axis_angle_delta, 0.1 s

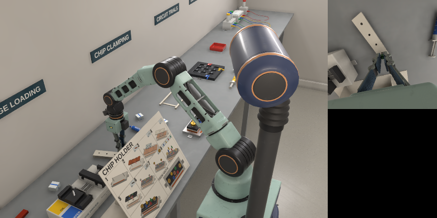R 594 -83 63, 0 0 -100, 1 -100 0, 11. Base. Camera -165 788 1011, 43 -72 -55, -87 -49 -4

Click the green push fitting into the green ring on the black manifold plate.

position: -0.4 -1.8 4.5; rotation: 0.26 0.97 -0.04 0.2; gripper: 0.0
base: 0.0 0.0 0.0
